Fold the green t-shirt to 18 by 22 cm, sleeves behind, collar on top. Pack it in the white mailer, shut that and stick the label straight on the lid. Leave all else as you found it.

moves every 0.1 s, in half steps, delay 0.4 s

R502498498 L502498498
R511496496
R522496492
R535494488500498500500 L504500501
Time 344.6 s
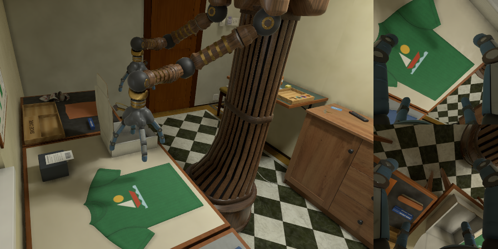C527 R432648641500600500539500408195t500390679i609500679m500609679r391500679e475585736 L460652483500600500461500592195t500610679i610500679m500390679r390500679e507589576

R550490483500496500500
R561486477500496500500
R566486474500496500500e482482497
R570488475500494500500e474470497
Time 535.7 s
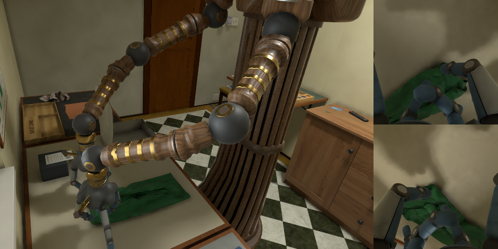C527 R419691451507599489586499551036t500473677i646500657m500530679r526500613e452570542 L436691417493599512414500449037t500527677i646500657m500471678r526500613e535576400

L502498502
hold
hold
R502500502 L502500502
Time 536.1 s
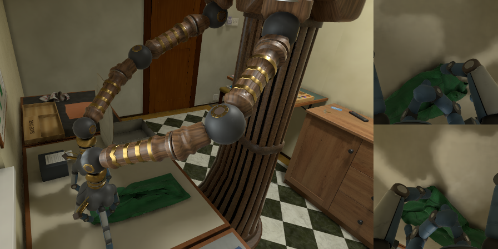C527 R419693450507599489586500551036t500473677i646500657m500530679r526500613e454572541 L435693418494599511414500449037t500527677i646500657m500471678r526500613e534577401

R504504503 L502502502
R504504503 L501504504
R504504503 L501504504
R503504505 L501504504
R503504505 L502502502
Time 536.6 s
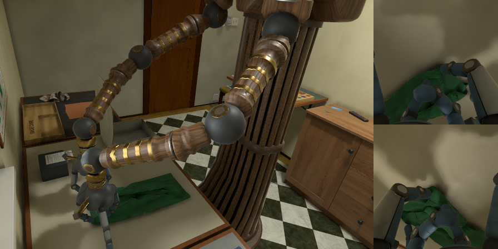C527 R419694450507599489586500551036t500473677i646500657m500530679r526500613e455572540 L435693418493599511414500449037t500527677i646500657m500471678r526500613e533577402

R502504502 L502502502
R504506503 L502504502
R506506503 L502504502
R506504503 L500504502
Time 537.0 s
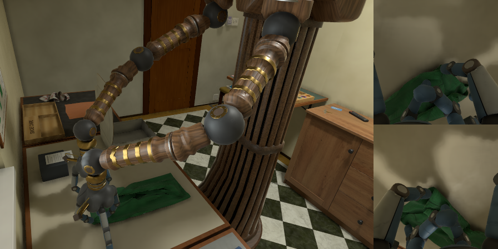C527 R419696450507599489586500551036t500473677i646500657m500530679r526500613e457574539 L435695418493599511414500449037t500527677i646500657m500471678r526500613e533578402

R503502505 L499504504
R501502504
R504504503
R506504503 L502500502
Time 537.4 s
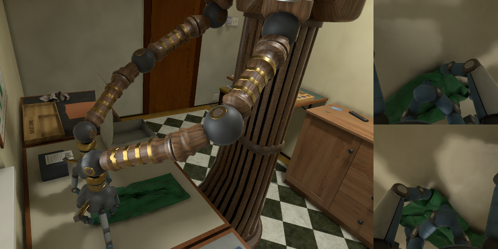C527 R420698449507599489586500551036t500473677i646500657m500530679r526500613e459575537 L435696418493599511414500449037t500527677i646500657m500471678r526500613e533579403

R505502505
R503502505 L502502502
hold
R503502505 L502500502
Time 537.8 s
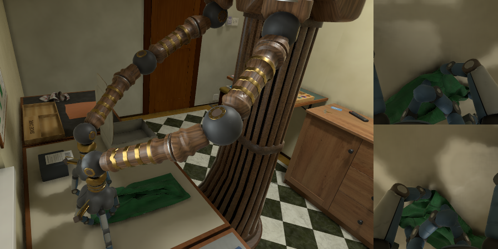C527 R420699449507599489586500551036t500473677i646500657m500529678r526500613e461576536 L435697418493599511414500449037t500527677i646500657m500471678r526500613e532579404

L502500502
L501502504
hold
L500500502
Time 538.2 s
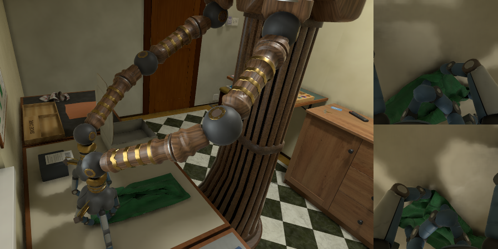C527 R420699449507599489586499551035t500473677i646500657m500529678r526500613e462576535 L435698418493599511414500449037t500527677i646500657m500471678r526500613e532579404

R503504505
L502500502
R505502505 L502502502
hold
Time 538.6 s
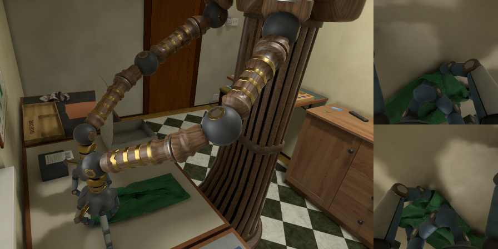C527 R420699449507599489586499551035t500473677i646500657m500528678r526500613e462576535 L435698419493599511414500449037t500527677i646500657m500471678r526500613e532580404

hold
hold
hold
hold
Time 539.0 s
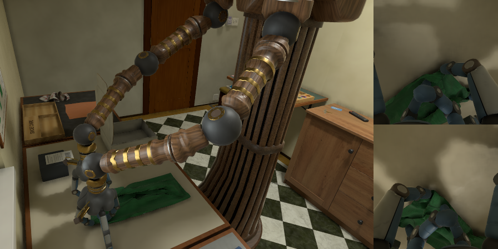C527 R420699449507599489586499551034t500473677i646500657m499528677r526500613e462577535 L435699418493599511414500449037t500527677i646500657m500471678r526500613e532580405

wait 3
L502500502
hold
L501500504
L499502504
hold
L502500502m500499501
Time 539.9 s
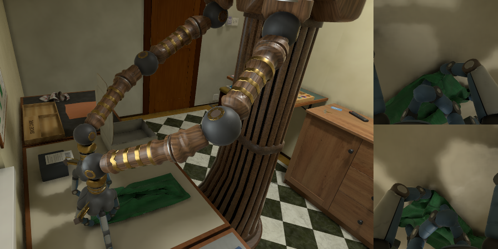C527 R420699449507599489586499551034t500473677i646500657m499528677r526500613e462577535 L435699418493599511414500449036t500527677i646500657m500471678r526500613e532580405

hold
L502502502
L502504502
hold
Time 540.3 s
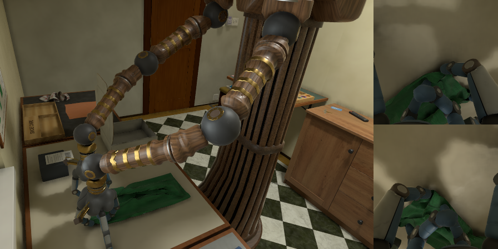C527 R420699449507599489586499551034t500473677i646500657m499528677r526500613e462577535 L434700419494599511414500449036t500527677i646500657m500472678r526500613e532581405

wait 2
Rt500505503m501494500
hold
Rt500505503
Rt500507501m501494500
R503502505t500506502m500494500
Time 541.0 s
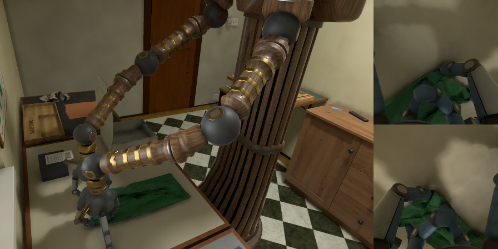C527 R420699449507599489586499551033t500474677i646500657m499527677r526500613e462577535 L435700419494599511414501449035t500527677i646500657m500472678r526500613e531581405

Rt500508500m500494500
Rt500512497m500494500
Rt500519490m500494500
Rt500519489m501494500
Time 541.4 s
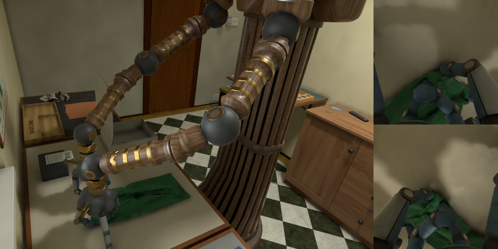C527 R419699449507599489586500551018t500482680i646500657m500520677r526500613e462577535 L435700419494599511414501449035t500527677i646500657m500472678r526500613e531581405

Rt500511493m501494499
Rt500506496
Rt500504497m501492498
Rt500504497 Lt500493501m500506500
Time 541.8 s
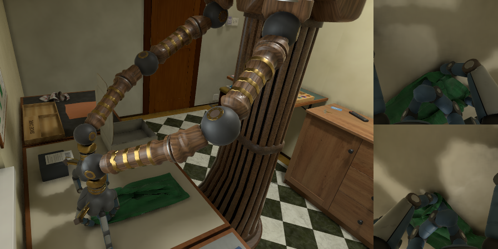C527 R419699449507599489586500551001t500495677i646500657m499516678r526500613e462577535 L435700419494599511414501449035t500527677i646500657m500472678r526500613e531581405

Rt500504497m501492497 Lt500495503
Rm501490496 Lt500495503m500506500
Lt500495503m500506500
Lt500495502m500506500
Rm501490495 Lt500495502m500506500
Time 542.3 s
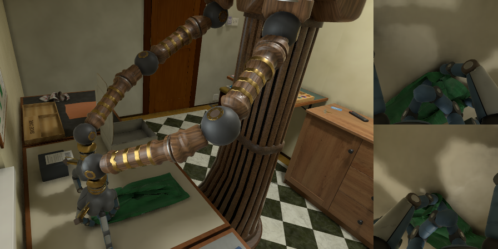C527 R419699449507599489586499551001t500493677i646500657m499514679r526500613e462577535 L434700419494599511414500449027t500522678i646500657m500476678r526500613e531581405

Lt500489498m500506500
L505508505t500482491m500506499
Lt500480489m500506499
Lt500481488m501507498
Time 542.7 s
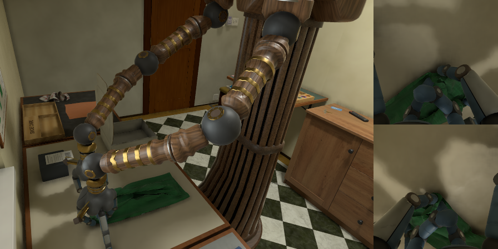C527 R420699449507599489586499551001t500492677i646500657m499513679r526500613e462577534 L434699418492599511414499449016t500517681i646500657m500482678r526500613e532580405

Lt500491494m501507498
Lt500495496m501508497
Lt500497497
Lm501509497
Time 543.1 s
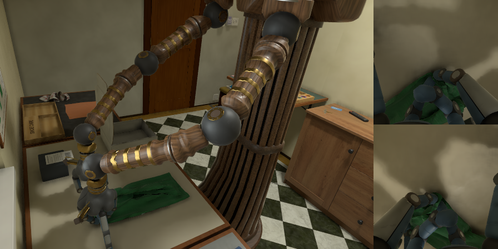C527 R420699449507599489586499551001t500492677i646500657m499513679r526500613e462577534 L434700419493599511414500449000t500505677i646500657m499485678r526500613e532581405

hold
Lm501509496
R505498505 L502498500t500494496m501509496
R507490505 L504490501
R509480508 L506478503
R510468510 L509466506
R512460510 L515462507502500500500
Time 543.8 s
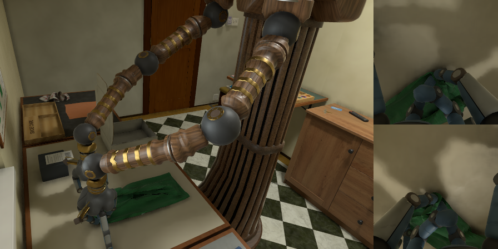C527 R420699449507599489586500551001t500492677i646500657m499513679r526500613e461576535 L435699419494599511414500449001t500508678i646500657m499488678r526500613e532581405

R516460511498500500500 L517462507
R516462511498500502500 L515462509500500502500
R518466514 L517464509
R520466514498498502500e475476522 L520466512500500502500e516484483
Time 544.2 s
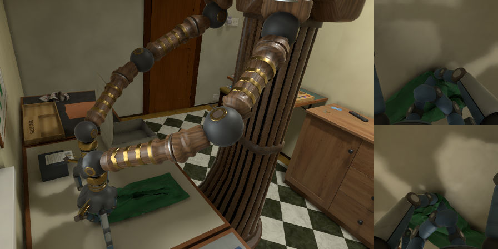C527 R421695450506599489586500551001t500492677i646500657m499513679r526500613e453572543 L436695419493599511414500449001t500509678i646500657m499488679r526500613e535578401

R522466514e478474520 L522468512500500502500
R521466516500500502500 L524468513500500502500
R525470517500500502500 L526468515500500502500
R527470517 L527468517
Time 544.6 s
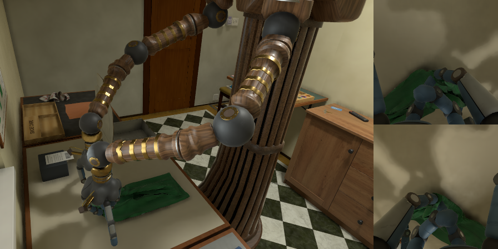C527 R424687452505599487586502551001t500492677i646500657m499513679r526500613e446566551 L439687421492599511414499449001t500509678i646500657m499488679r526500613e541575396

R527472517498500500500 L529470520498502502500
R529472518498500502500 L529472518
R531474520e487480516 L531474520500500502500
R531476520500500502500 L531478520500500502500
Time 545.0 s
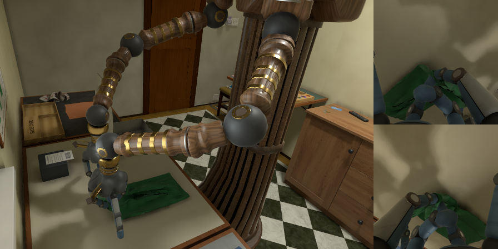C527 R429680455503599486586504551001t500492677i646500657m499513679r526500613e441560557 L444680423490599510414496449001t500509678i646500657m499488679r526500613e547572392

R529478518 L531480520500500502500
R524484515 L525484517e512490492
R516490511500500500500 L518490512
R509494508 L509494508500500500500
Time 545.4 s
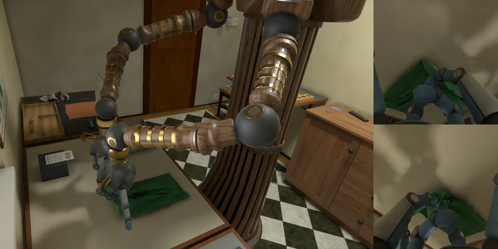C527 R435674459501599485586506551001t500492677i646500657m499513679r526500613e437555562 L451674427488599509414494449001t500509678i646500657m499488679r526500613e553570388

R503498505
hold
hold
hold
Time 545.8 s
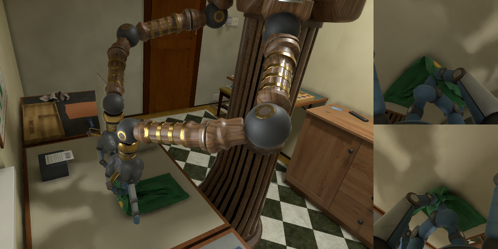C527 R440672461501599485586507551001t500492677i646500657m499513679r526500613e436553564 L455672430487599509414493449001t500509678i646500657m499488679r526500613e556568386

hold
hold
hold
hold
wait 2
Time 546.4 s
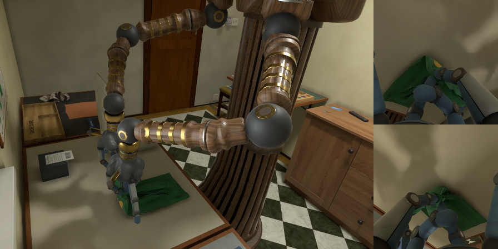C527 R440672461501599485586507551001t500492677i646500657m499513679r526500613e436553564 L455672430487599509414493449001t500509678i646500657m499488679r526500613e556568386

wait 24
R505492505 L505492505
R511488508498500502500 L509486508
R514482511 L515482509
R518478512 L518480512498500502500
R522474512 L522476514
R525474517e493478505 L526472515
R529472520500500502500e493476507 L529472518500500502500
R531472520 L533472520
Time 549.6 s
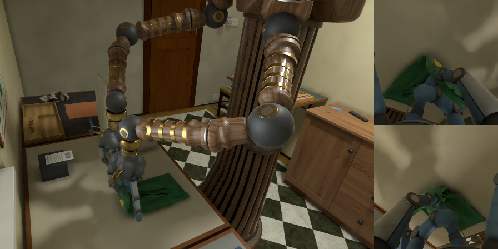C527 R442669462500599484586508551001t500492677i646500657m499513679r526500613e434551567 L457669431487599509414493449001t500509678i646500657m499488679r526500613e559567385

R535472521498498502500 L535474521498500502500
R535476521 L535476521
R533480520 L536480523
R535484521500500500500 L534484523500502502500
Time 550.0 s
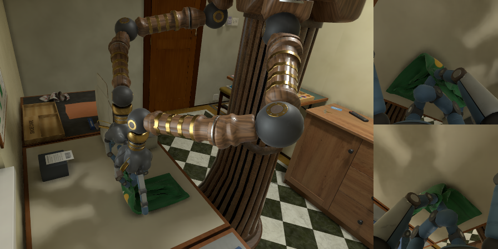C527 R448663465499599484586509551001t500492677i646500657m499513679r526500613e432546570 L463663434485599508414491449001t500509678i646500657m499489679r526500613e564565383

R535488521500500502500 L535488521
R535490521498500502500e497492507 L535490521498500502500
R533494520498500502500 L535494521
R532500522 L534498523500500502500
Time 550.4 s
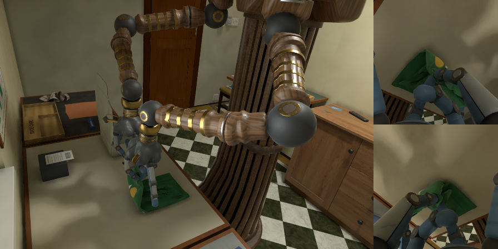C527 R455659469498598483585511551001t500492677i646500657m499513679r526500613e431544573 L471659439484598507414489449001t500509678i646500657m499489679r526500613e569563382

R534506523500500502500 L534504523500500502500
R535512521 L534510523498500502500
R535516521498500502500 L534518523498500502500
R533522520497500504500 L534522523500500502500
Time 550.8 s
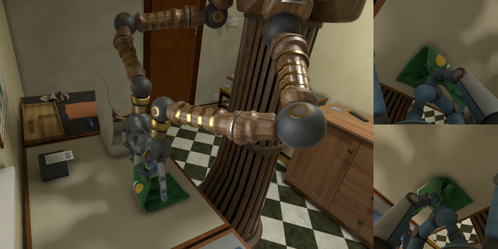C527 R462657473497598481585513551001t500492677i646500657m499513679r526500613e431543575 L478657443482598505415487450001t500509678i646500657m499489679r526500613e575564381

R532526522 L535526521500500502500
R534530523499500504500 L535528521497500504500
R533530520497500504500 L533530520
R533532520497500504500 L533530520498500502500
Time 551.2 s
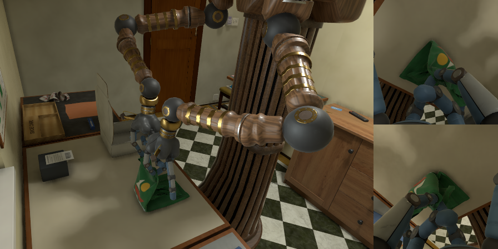C527 R469660478495598480585515551001t500492677i646500657m499513679r526500613e431547576 L485660447481598504415485450001t500509678i646500657m499489679r526500613e580567382

R531532520 L533532520498500502500
R531532520500500502500 L533532520497500504500
R531530520497500504500 L531530520e524526515
R531528518 L531528520500500502500
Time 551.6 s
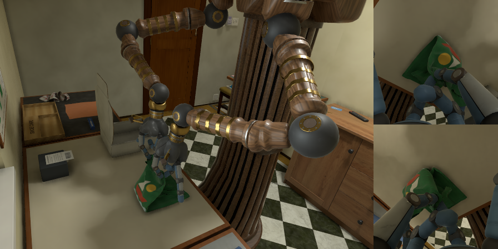C527 R476667482492597479585518551001t500492677i646500657m499513679r526500613e433554576 L493667451478598503415483450001t500509678i646500657m499489679r526500613e585572384

R529528518500500502500 L531528518498500502500
R527528517499500504500 L529528518498500502500
R527530517 L529530518498500502500
R527530517500500502500 L529530518498500502500
